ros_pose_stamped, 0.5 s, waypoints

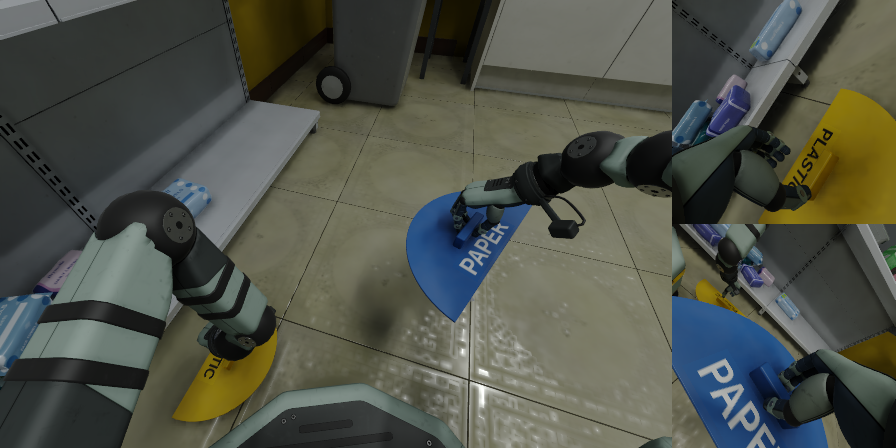R 449 -280 388, 0 0 -100, 60 80 0, 11, tips 13 25 104, 17 50 106, 4 48 105, -10 45 102. L 400 220 95, -1 0 -100, -56 -83 0, 44, tips 13 -11 104, 17 -67 105, 4 -68 106, -11 -68 102. Base. Head -6 48. Camera 131 -9 784, 66 -7 -74, -10 -99 0
right_pose: {position: {x: 0.4489, y: -0.2802, z: 0.3881}, orientation: {x: 0.314, y: 0.949, z: 0.000, w: 0.001}}
right_gripper: {position: 0.0115}
right_thumb: {thumb_x: 0.0133, thumb_y: 0.0246, thumb_z: 0.1044}
right_index: {index_x: 0.0175, index_y: 0.0498, index_z: 0.1056}
right_middle: {middle_x: 0.0036, middle_y: 0.0476, middle_z: 0.1054}
right_ring: {ring_x: -0.0104, ring_y: 0.0446, ring_z: 0.1020}
left_pose: {position: {x: 0.4002, y: 0.2200, z: 0.0949}, orientation: {x: 0.956, y: -0.292, z: -0.006, w: 0.000}}
left_gripper: {position: 0.0440}
left_thumb: {thumb_x: 0.0127, thumb_y: -0.0110, thumb_z: 0.1042}
left_index: {index_x: 0.0175, index_y: -0.0671, index_z: 0.1054}
left_middle: {middle_x: 0.0035, middle_y: -0.0680, middle_z: 0.1056}
left_ring: {ring_x: -0.0107, ring_y: -0.0676, ring_z: 0.1021}
base: {forward: 0.0000, left: 0.0000, turn_left: 0.000}
head: {pan: -0.103, tilt: 0.836}

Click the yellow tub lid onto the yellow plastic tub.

right_pose: {position: {x: 0.5025, y: -0.2443, z: 0.4750}, orientation: {x: 0.366, y: 0.930, z: -0.001, w: 0.004}}
right_gripper: {position: 0.0000}
right_thumb: {thumb_x: 0.0124, thumb_y: 0.0375, thumb_z: 0.1005}
right_index: {index_x: 0.0169, index_y: 0.0417, index_z: 0.1025}
right_middle: {middle_x: 0.0031, middle_y: 0.0441, middle_z: 0.1034}
right_ring: {ring_x: -0.0105, ring_y: 0.0415, ring_z: 0.1007}
left_pose: {position: {x: 0.4003, y: 0.2197, z: 0.0900}, orientation: {x: 0.956, y: -0.293, z: -0.006, w: 0.000}}
left_gripper: {position: 0.0439}
left_thumb: {thumb_x: 0.0127, thumb_y: -0.0112, thumb_z: 0.1042}
left_index: {index_x: 0.0174, index_y: -0.0673, index_z: 0.1054}
left_ring: {ring_x: -0.0107, ring_y: -0.0677, ring_z: 0.1022}
base: {forward: 0.0001, left: 0.0000, turn_left: 0.001}
head: {pan: -0.105, tilt: 0.837}
